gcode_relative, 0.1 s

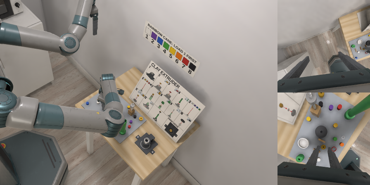R 581 -110 45, 0 0 -100, -83 -55 0, 36. L 675 308 310, 0 0 -100, 0 -100 0, 128. Base. Camera 146 -857 1434, 39 44 -81, 85 -51 13

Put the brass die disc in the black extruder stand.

T1 G91 G1 X-0.8 Y0.8 Z0.9
